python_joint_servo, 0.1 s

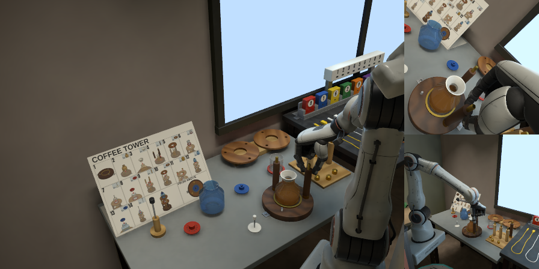R joints 67 -6 131 32 58 -112, 337 -308 156, 0 1 -100, 100 0 0, 6, tips 16 45 177, 27 83 178, 10 63 98, -14 59 89, -31 57 80. Torso joints 396. Base. Camera -84 663 935, 59 -62 -52, -75 -66 -7
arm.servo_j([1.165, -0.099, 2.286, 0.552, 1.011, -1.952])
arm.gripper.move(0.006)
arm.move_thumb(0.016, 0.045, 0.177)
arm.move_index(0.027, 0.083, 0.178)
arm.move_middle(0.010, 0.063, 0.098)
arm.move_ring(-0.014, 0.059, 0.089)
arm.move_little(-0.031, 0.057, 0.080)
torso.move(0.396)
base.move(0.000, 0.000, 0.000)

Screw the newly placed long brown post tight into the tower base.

arm.servo_j([1.164, -0.101, 2.287, 0.551, 1.012, -1.950])
arm.gripper.move(0.000)
arm.move_thumb(0.027, 0.061, 0.172)
arm.move_index(0.024, 0.068, 0.173)
arm.move_little(-0.030, 0.057, 0.080)
